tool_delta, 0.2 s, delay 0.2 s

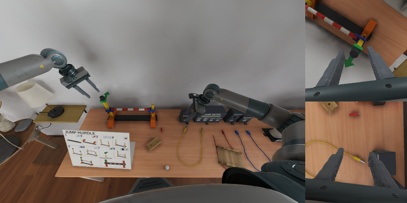R 251 626 414, -26 96 2, 21 3 98, 61. L -387 457 480, 16 97 18, -77 23 -59, 55. Base. Head -9 48. Camera 855, 0 75 67, 100 0 0

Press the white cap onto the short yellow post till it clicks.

R510435591495479525500 L515509485508500500500 B500500500
